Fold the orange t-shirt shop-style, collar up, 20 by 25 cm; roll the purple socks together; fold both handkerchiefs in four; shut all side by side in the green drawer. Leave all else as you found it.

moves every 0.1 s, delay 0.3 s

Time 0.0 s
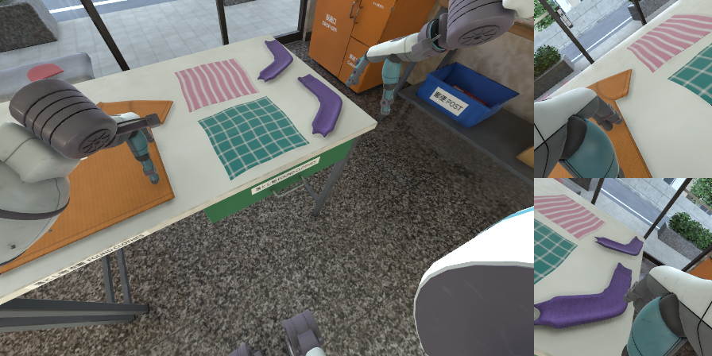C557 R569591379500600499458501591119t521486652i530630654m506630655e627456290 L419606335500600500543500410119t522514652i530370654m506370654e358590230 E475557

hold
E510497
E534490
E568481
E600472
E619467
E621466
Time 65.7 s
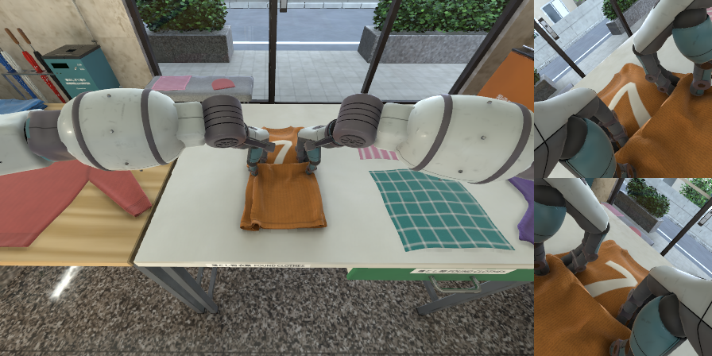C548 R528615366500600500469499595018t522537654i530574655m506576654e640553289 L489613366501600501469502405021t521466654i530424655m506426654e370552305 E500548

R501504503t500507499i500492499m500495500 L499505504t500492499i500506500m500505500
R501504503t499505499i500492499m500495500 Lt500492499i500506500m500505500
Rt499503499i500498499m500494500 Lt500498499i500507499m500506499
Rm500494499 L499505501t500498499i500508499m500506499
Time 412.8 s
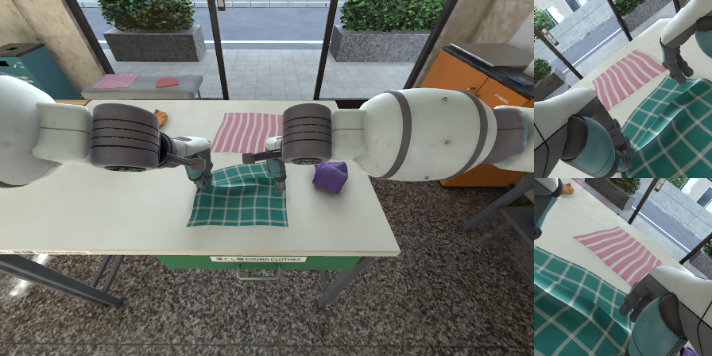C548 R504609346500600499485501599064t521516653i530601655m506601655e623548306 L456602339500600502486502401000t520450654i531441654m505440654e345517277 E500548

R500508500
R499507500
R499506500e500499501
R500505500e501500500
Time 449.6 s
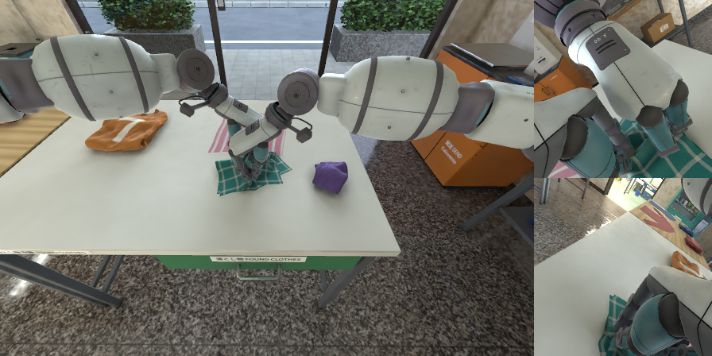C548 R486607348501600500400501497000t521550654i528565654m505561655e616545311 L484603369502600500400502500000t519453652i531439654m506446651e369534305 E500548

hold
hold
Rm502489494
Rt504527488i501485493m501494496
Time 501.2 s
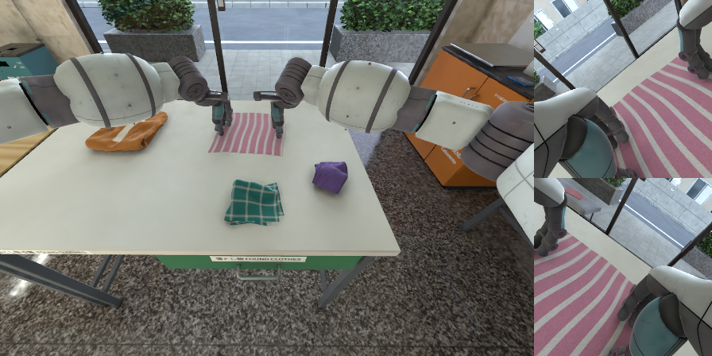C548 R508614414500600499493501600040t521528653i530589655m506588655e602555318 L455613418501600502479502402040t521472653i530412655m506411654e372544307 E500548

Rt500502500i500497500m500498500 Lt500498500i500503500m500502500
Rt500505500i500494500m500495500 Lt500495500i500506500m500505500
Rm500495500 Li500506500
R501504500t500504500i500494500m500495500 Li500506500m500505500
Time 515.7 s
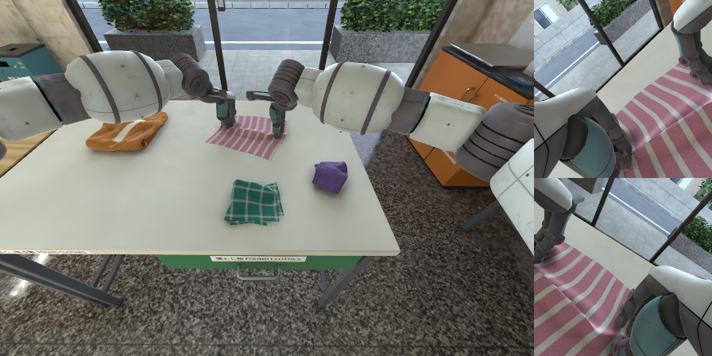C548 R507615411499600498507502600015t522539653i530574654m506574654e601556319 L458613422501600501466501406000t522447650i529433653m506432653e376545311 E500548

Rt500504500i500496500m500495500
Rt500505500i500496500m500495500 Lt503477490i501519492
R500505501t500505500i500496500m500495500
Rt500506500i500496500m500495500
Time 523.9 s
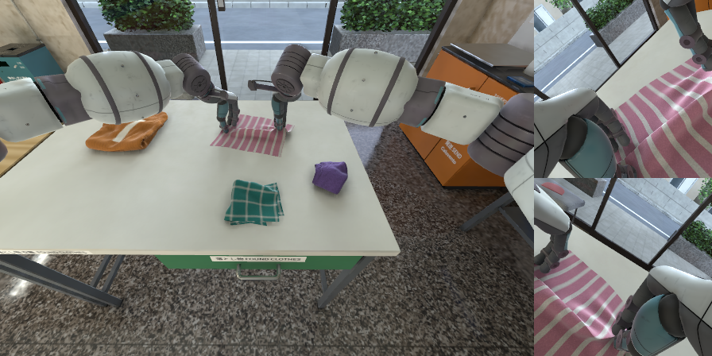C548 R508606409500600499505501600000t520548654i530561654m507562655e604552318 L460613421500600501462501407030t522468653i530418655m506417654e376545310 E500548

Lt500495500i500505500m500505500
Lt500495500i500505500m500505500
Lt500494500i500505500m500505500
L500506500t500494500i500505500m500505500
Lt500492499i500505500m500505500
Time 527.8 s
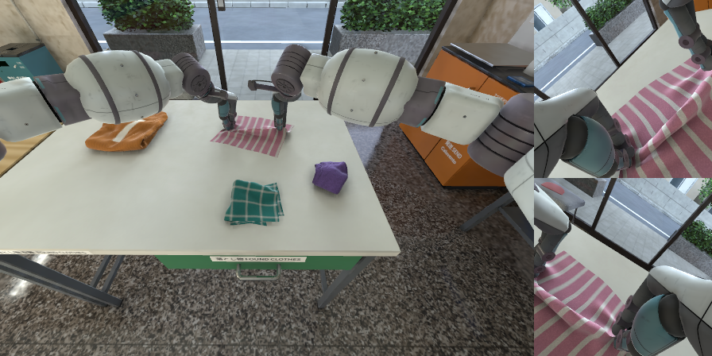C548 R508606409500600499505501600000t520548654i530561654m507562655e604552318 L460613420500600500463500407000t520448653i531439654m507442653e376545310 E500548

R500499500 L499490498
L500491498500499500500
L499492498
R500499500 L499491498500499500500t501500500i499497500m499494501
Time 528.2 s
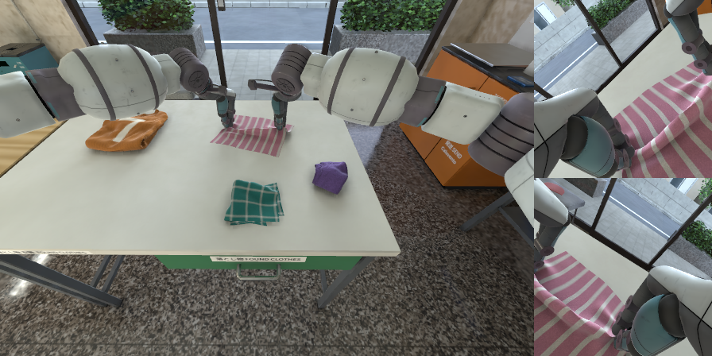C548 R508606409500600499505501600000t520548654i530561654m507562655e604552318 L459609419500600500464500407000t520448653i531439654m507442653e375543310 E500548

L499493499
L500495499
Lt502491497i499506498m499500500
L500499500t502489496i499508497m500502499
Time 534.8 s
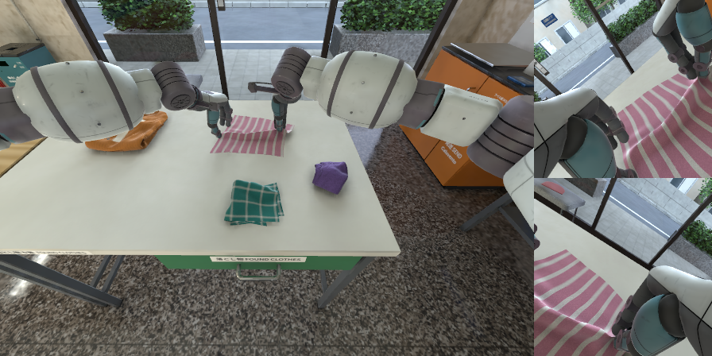C548 R508608409500600499505501600000t520548654i530561654m507562655e604553318 L457606406504599513469514406040t521473653i530412654m505412654e361545298 E500548

L506506511495503501500
R500502500 L503508508497502501500
L502509505498501501500
R500501500 L501507503498501501500e506498505
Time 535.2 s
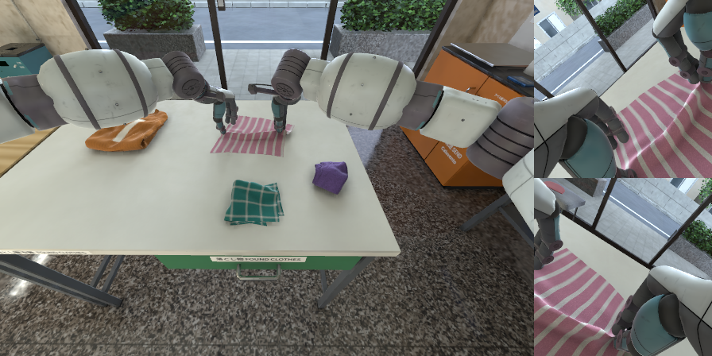C548 R508609408500600499505501600000t520548654i530561654m507562655e604554317 L461607412502600505465505407040t521473653i530412654m505412654e369544305 E500548

L501503502
L500500501
hold
hold
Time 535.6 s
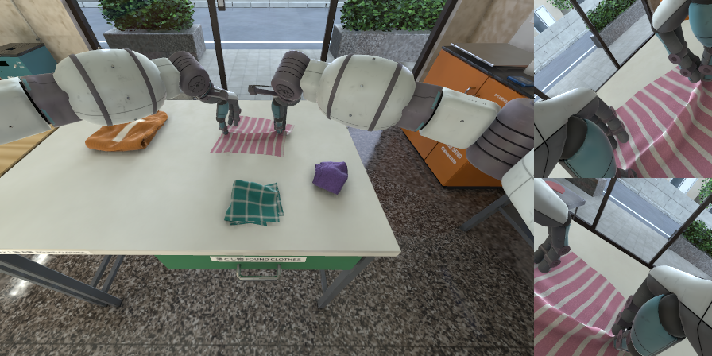C548 R508609408500600499505501600000t520548654i530561654m507562655e604554317 L462610415500600500462500407040t521473653i530412654m505412654e373544308 E500548

L500503500
L500506500
L500507500
L500506500
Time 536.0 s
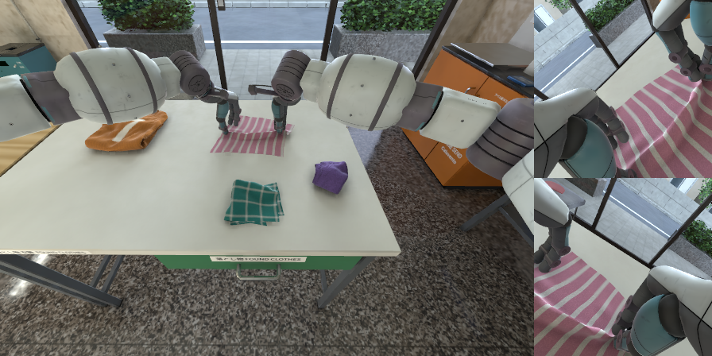C548 R508609408500600499505501600000t520548654i530561654m507562655e604554317 L462610415500600500462500407040t521473653i530412654m505412654e373543308 E500548

L500506500
L500506500
Lt501498500i500501500m500501500
R500501500 Lt501494500i500504500m500502500
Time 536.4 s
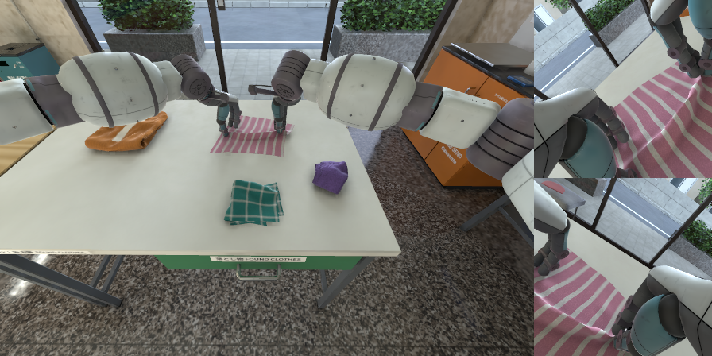C548 R508609408500600499505501600000t520548654i530561654m507562655e604554317 L462613415500600500462500407040t521473653i530412654m505412654e373545308 E500548

Lt501490498i500506499m500503499
Li500506499m500503499
Lt501495499m500503500
Lt500501501i500501500m500501501
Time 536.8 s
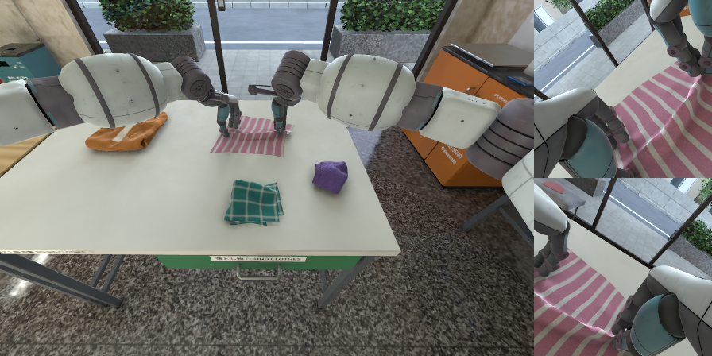C548 R508609408500600499505501600000t520548654i530561654m507562655e604554318 L462613415500600500462500407039t521472653i530413654m505413654e373545308 E500548

hold
Lt500493499i500506499m500503500
Lt502482495i500514497m501508498
Lt503474491i499518495m501510497
Lt502478492i499515495m500509497
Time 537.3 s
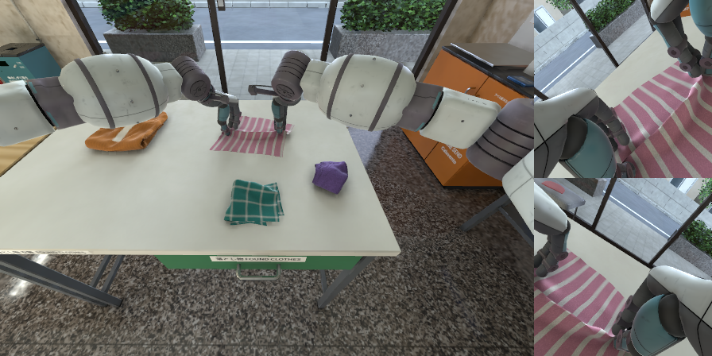C548 R508609408500600499505501600000t520548654i530561654m507562655e604554317 L462613415501600501462501407027t522464652i530417654m505416654e373545308 E500548

Li500510497m500507499
Lt501487496i500511497
Lt501487495i500512496m500505499
Lt501485495i499514496m500506499
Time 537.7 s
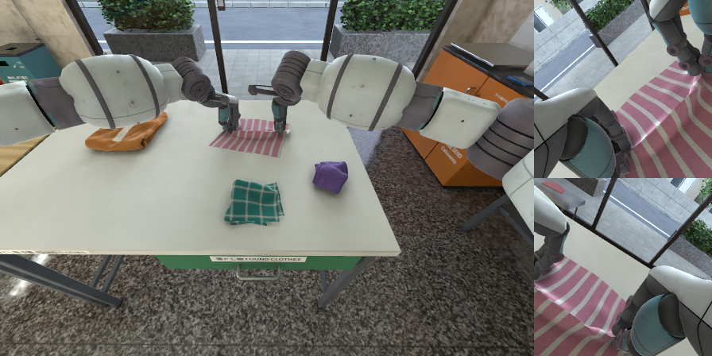C548 R509609408500600499505501600000t520548654i530561654m507562655e604554317 L462614415500600501462501407000t524447647i529430651m506425651e373545308 E500548

Lt501484494i500515495m500507498
Lm501507498
Lt502482493i500516494m501508498
Li499516494
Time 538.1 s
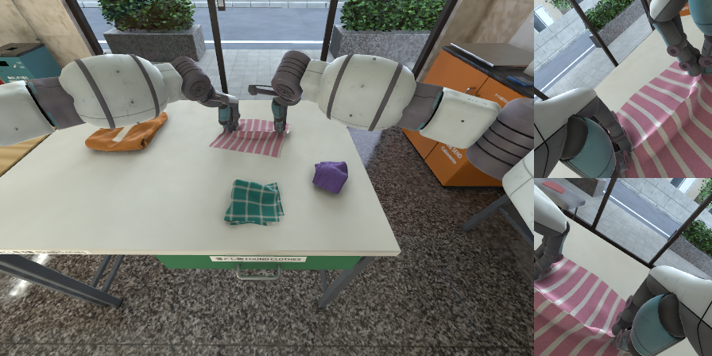C548 R509609408500600499505501600000t520548654i530561654m507562655e604554317 L462613415501600501462501407000t523446648i529430652m506428652e373545308 E500548

Lm500509497
Lt501481492i498517493m500509496
L499504500i498518493m500509496
Lm501509496
Lt502480491m501510496
Li500519492
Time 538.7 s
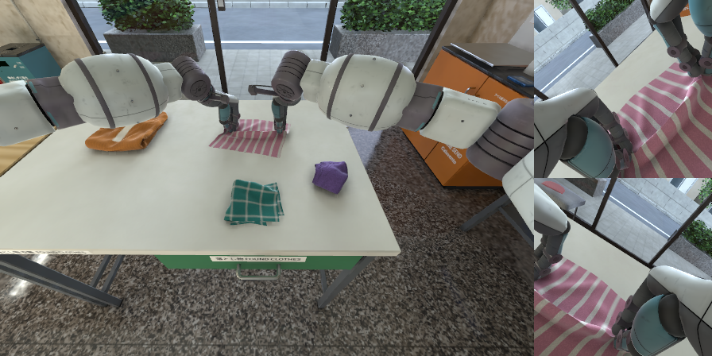C548 R508609408500600499505501600000t520548654i530561654m507562655e604554318 L462613415501600501462501407000t523445649i530431653m506430653e373545308 E500548

hold
Lm501510496
Lt502479491
hold
Li499519492m500510495
hold
Lt502479490m501511495
Li497519492m501507497
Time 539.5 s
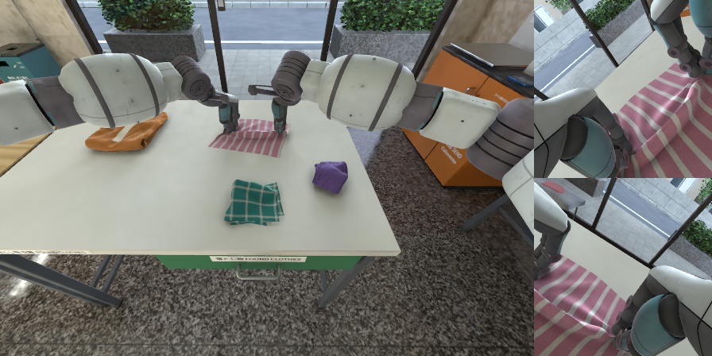C548 R508609408500600499505501600000t520548654i530561654m507562655e604554318 L462613415501600501462501407000t523445650i530432654m506431654e373545308 E500548

Lt503479490
hold
Li499520491
L499504500
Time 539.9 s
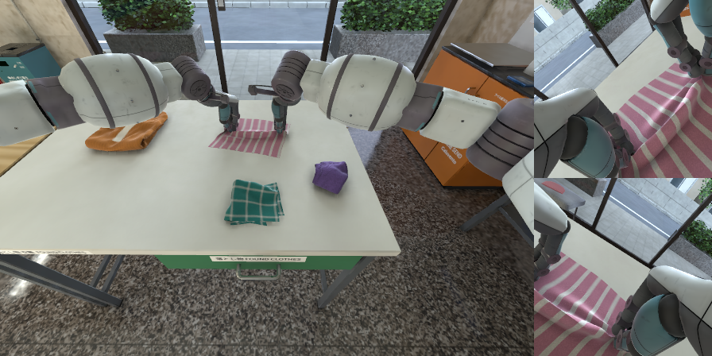C548 R508609408500600499505501600000t520548654i530561654m507562655e604554318 L462613415501600501462501407000t522444650i530433654m506436652e373545308 E500548

R500500501 L499502500t504478490
R500499500 L498500500
R500498500500499500500 L498497500500499501500
R500497500 L499495499
R500496500 L500493499500499500500m500507497
R500497499500499500500 L499493499
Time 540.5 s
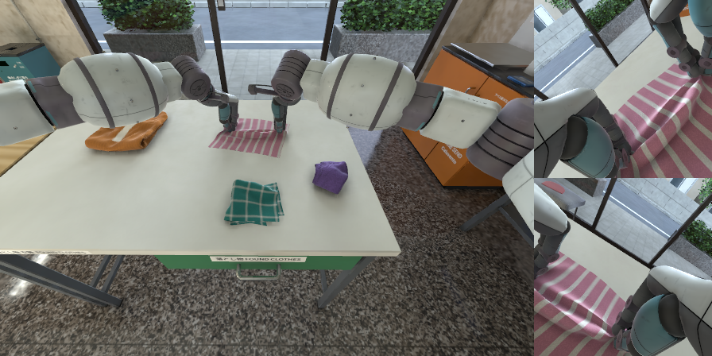C548 R508609408500600499505501600000t520548654i530561654m507562655e604554317 L462613415500600500462500407000t521444650i527433654m506436652e373545308 E500548

R500497499e501495500 L499493499500499500500i502521491
R500497500 L499493499500498500500
R500497500 L500492499t505478490
R500498499500499500500 L500493499500499500500
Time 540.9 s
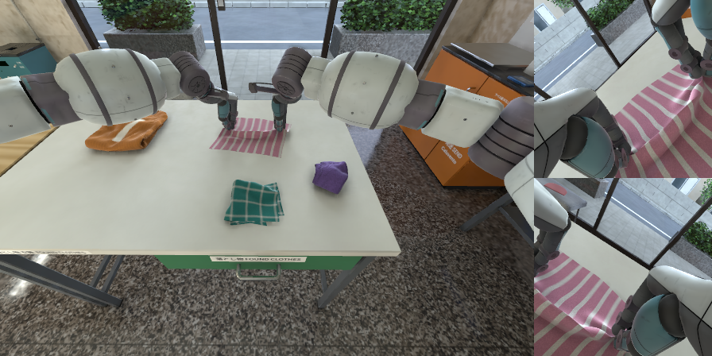C548 R508607408500600499504501600000t520548654i530561654m507562655e604553317 L461610414500600500464500407000t520444650i527433654m506438652e373544308 E500548

R500497500 L500493499499499500500
R500497500 L500494499m501506497
hold
Lt503482492i494516493m501505498
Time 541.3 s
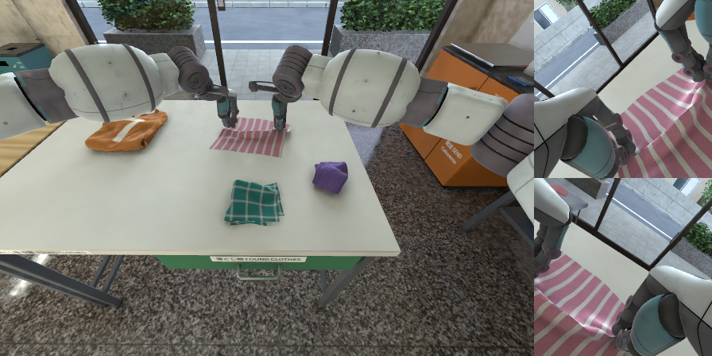C548 R508606408500600500503500600000t520548654i530561654m507562655e605552317 L461607414500600500466500406000t522442649i535436654m506438652e372543307 E500548

Lt502489495i495511495m500503499
L500500500t501494497i497508497m500501500
L500500500503500499500t501499498i500505498m499497500
L499499500506499498500t500512501i500494500m499489501
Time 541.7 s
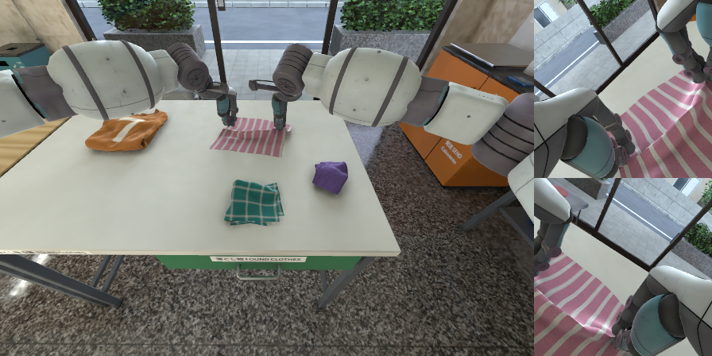C548 R508605408500600500503500600000t520548654i530561654m507562655e605552317 L461606414500600500466500406000t521442650i532434654m506438653e372542307 E500548

R500501500 L498500499509498497500t499523503i501485502m499482503
R500502500 L498500499511498496500t499523503i501485502m499486502
L499502498512499496500t500515502i499488501m500490501
R500502500 L500504498511499496500
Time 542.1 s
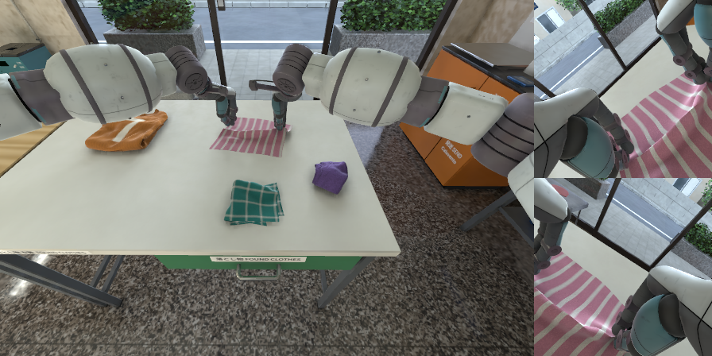C548 R508606408500600500503501600000t520548654i530561654m507562655e605552317 L461605414502600506467506406000t520448650i532432654m505431653e370543306 E500548

R500502500 L500507499507499497500t501501501i498498499m501498500
R500502500500499500500 L500508500503500499500
R500502500 L500508501501500500500i499501500
R501502499 L500508500t501499500i500501500
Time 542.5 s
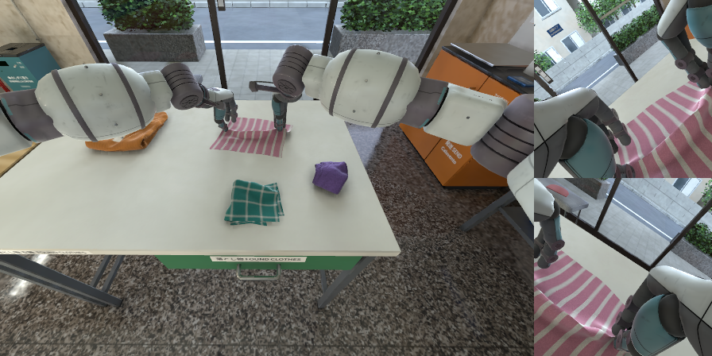C548 R508606408500600500503500600000t520548654i530561654m507562655e605552317 L461606414507597521470523407029t520467652i531417656m505418655e365548301 E500548

L500508500i500501500e500501500
R500501500501500500500 L500507500t501499500i499501499
L500505500
R500501500 L500505500
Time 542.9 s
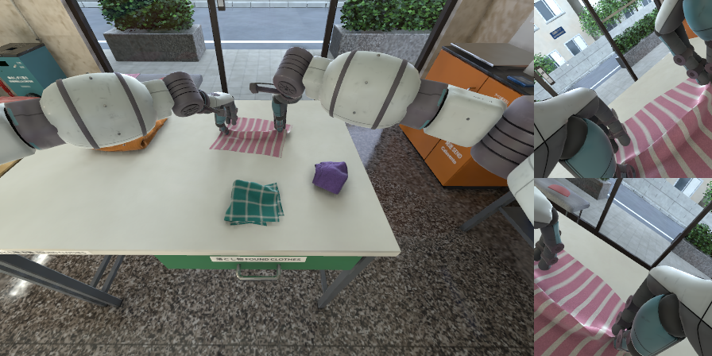C548 R509607408500600499502501600000t520548654i530561654m507562655e605553317 L461610414507597523470524408028t521466653i530418655m505418655e364551300 E500548

R500501500
hold
hold
hold
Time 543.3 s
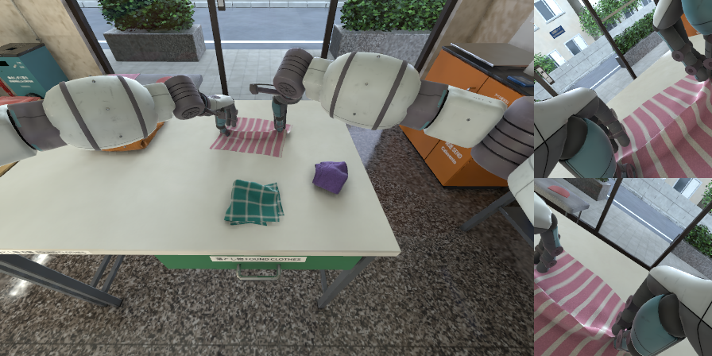C548 R508607408500600500502500600000t520548654i530561654m507562655e605553317 L461611414507597523470524408026t521465653i529419654m505418655e365551300 E500548

L499502499
L499502497
L499502496t500501501
L498502495t500502501
L498502494499499500500t500503501
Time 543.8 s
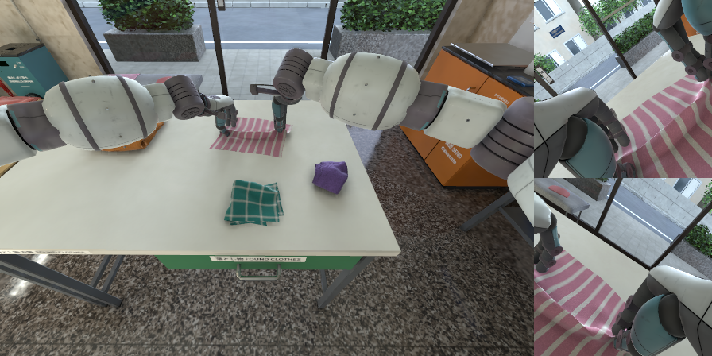C548 R508607408500600500502500600000t520548654i530561654m507562655e605553317 L461611414507597523470524408025t521464653i529419654m505418655e364551300 E500548

L498502494t500504501
L499502494499500501500t500505501
L499502494499500501500t500506501
L499502494
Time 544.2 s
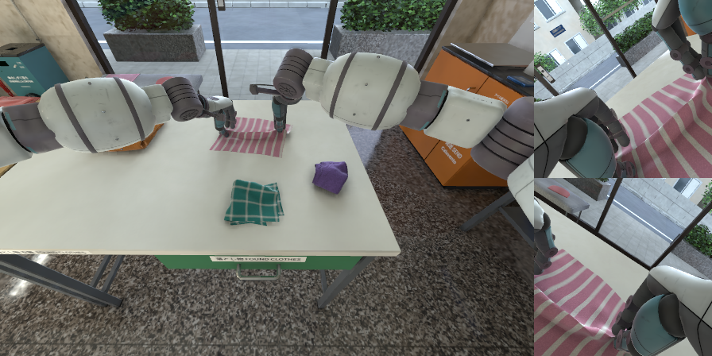C548 R508607408500600500502500600000t520548654i530561654m507562655e605553317 L460612412507597522471523407024t521462653i529419654m505418655e363551299 E500548

L498502494499500500500t500506501
L498503494
L498503495499499500500t500506501
L498503495
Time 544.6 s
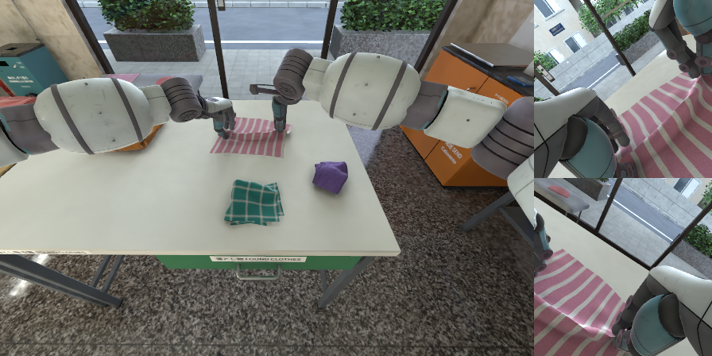C548 R508607408500600500502500600000t520548654i530561654m507562655e605553317 L460611409506597521471522407025t521464653i529419654m505418655e362551298 E500548

hold
L499503498
L500503499
hold
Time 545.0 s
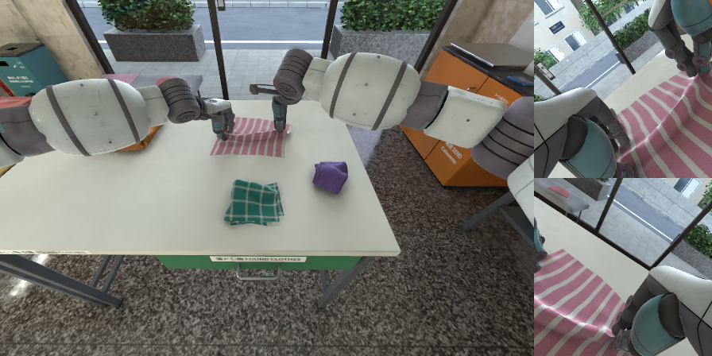C548 R508607408500600500502500600000t520548654i530561654m507562655e605553317 L459611407506598521471522407026t522465653i529419654m505418655e361551297 E500548

hold
L500502500498500501500t499508501i500498500m500498499
L500501500t499509501e503493504
L500499501497499501500e503492504
L500498502496499501500
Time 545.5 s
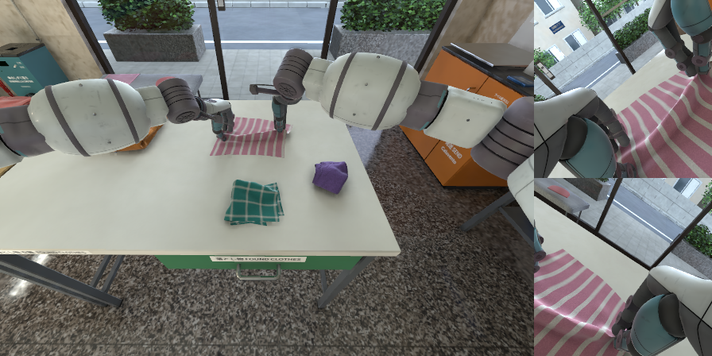C548 R508607408500600500502500600000t520548654i530561654m507562655e605553317 L459611407506598520471521407026t522465653i529419654m505418655e361551297 E500548

L500497503495499502500
L501497504493499502500t501497499
L502499504492499502500t501495499
L502501504492499502500t501495499
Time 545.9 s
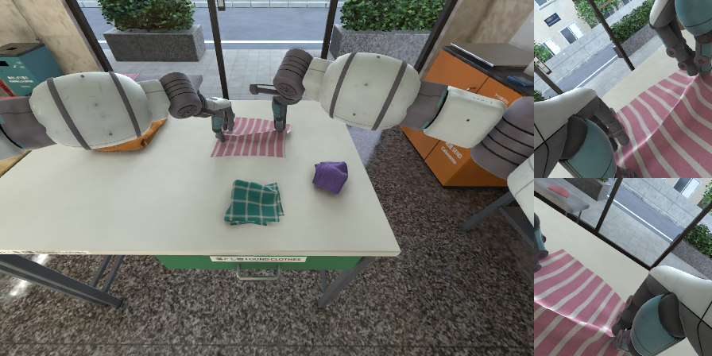C548 R508607408500600500502500600000t520548654i530561654m507562655e605553317 L459611407504599515472516405036t521473654i529417654m505416654e362548298 E500548

L501501504493499502500t500497500
L502501503495499502500
hold
hold
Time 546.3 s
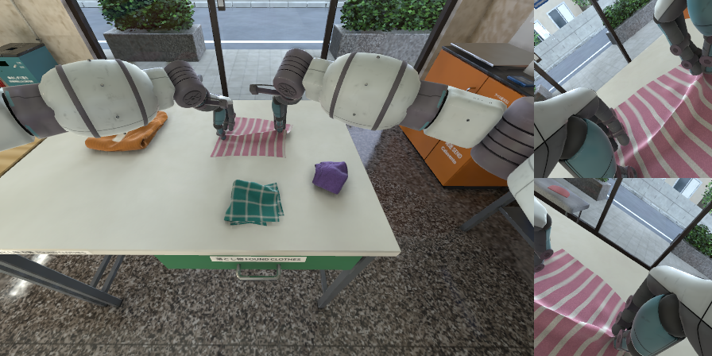C548 R508608408500600500502500600000t520548654i530561654m507562655e605553317 L459611408502600504473504404032t521469653i529417654m505416654e366546303 E500548

hold
L500502500
L500504500
L500506500
L500506500
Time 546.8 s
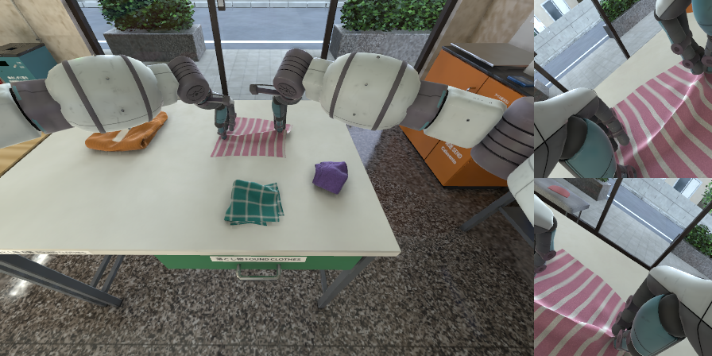C548 R508608408500600500502500600000t520548654i530561654m507562655e605553317 L459611409500600501474501403031t521468653i529417654m505416654e369545305 E500548

hold
hold
hold
Li501508500m500510500
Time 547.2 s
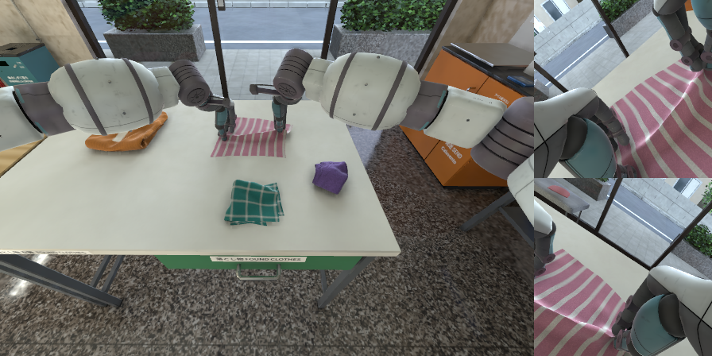C548 R508608408500600500502500600000t520548654i530561654m507562655e605553317 L459613409500600501474501403031t521468653i529417654m505416654e369546305 E500548

Lt501486500i501511499m500512498
Li501511498m501512497
Li500513497m501513496
Li499512497m501512496
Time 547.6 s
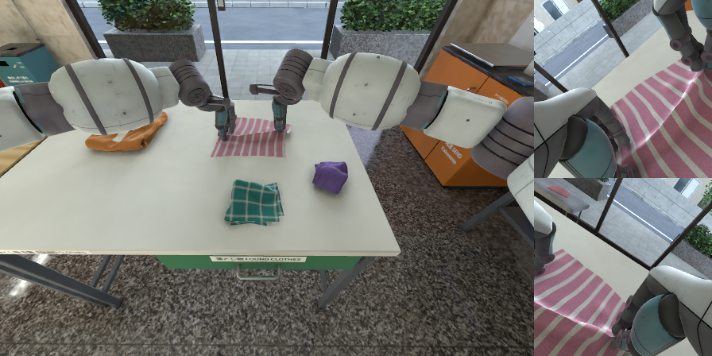C548 R508608408500600500502500600000t520548654i530561654m507562655e605553317 L459613409500600500474500403027t521468653i530421655m505421654e369546305 E500548

Li499511497
hold
Li500504498
hold
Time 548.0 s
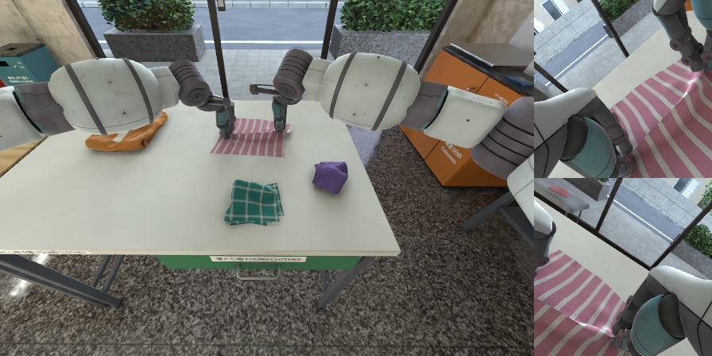C548 R508607408500600500502500600000t520548654i530561654m507562655e605553317 L460613409500600500474500403000t522456654i530436651m506437649e369546305 E500548

hold
Lt502486497
Lt503479494
Lt504476493
Lt504472489
Lt505470487
hold
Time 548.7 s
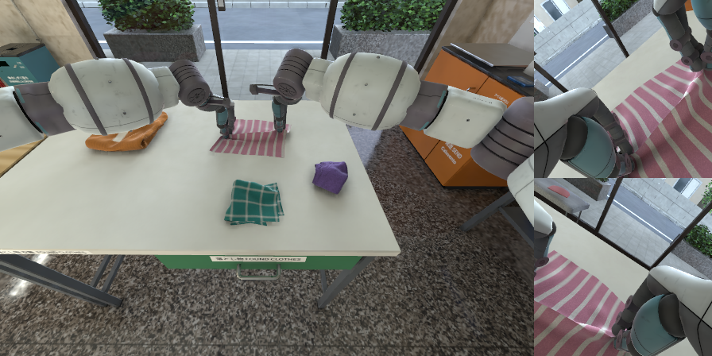C548 R508607408500600500502500600000t520548654i530561654m507562655e605553317 L460613409500600501474501403000t522454654i530435651m506439649e369546305 E500548

Lt504472487
Lt503473487
Lt503474487
Lt502475488
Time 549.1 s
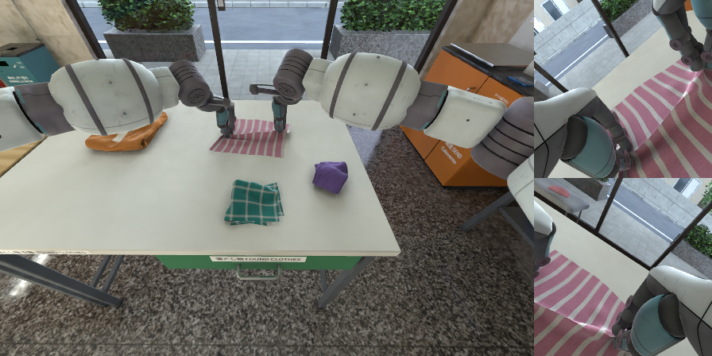C548 R508607408500600500502500600000t520548654i530561654m507562655e605553317 L460613409500600501474501403000t523448652i531430653m506437649e369546305 E500548

Lt502477489
Lt501478490
Lt501479491
Lt500480491
L500500500t499481492
R500499500500499500500 L500498500t499483493
L500496501t498483493
R500498500500499500500 L500494501t500493498
L500493500500499500500t501497499e500492501
R500498500500499500500 L500493500t501499499e500492501
L500493500500499500500e501496501
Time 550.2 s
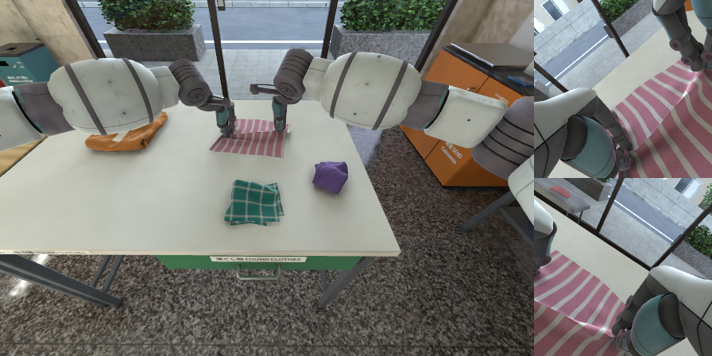C548 R508607408500600500501500600000t520548654i530561654m507562655e605553317 L459612409500600501474501403000t523448652i530430653m506437649e369546305 E500548

R501498501500498500500 L501493500499498500500t501497499
R500499500 L501493500
R500499500500499500500 L501493500500498500500
R500498500500499500500 L500494500t501496499
